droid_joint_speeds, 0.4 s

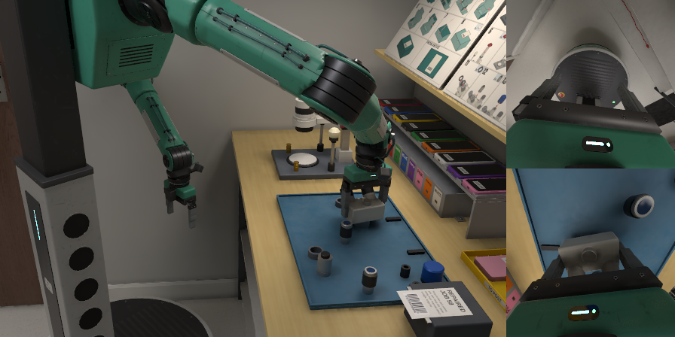R joints 31 71 -64 94 69 -62 138, 452 -511 854, -2 0 -100, -91 40 1, 94. L joints 38 18 -115 87 33 -59 99, 269 46 652, 0 0 -100, 0 -100 0, 110. Torso joints 812. Base. Camera -518 -1132 1494, 62 66 -43, 73 -68 2

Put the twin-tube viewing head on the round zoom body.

[0.09, 0.09, 0.07, 0.23, 0.02, -0.18, -0.01, 0.24, 0.00, 0.00, 0.00, 0.00, 0.00, 0.00, 0.00, 0.00, 0.000, 0.000, 0.000, 0.000]
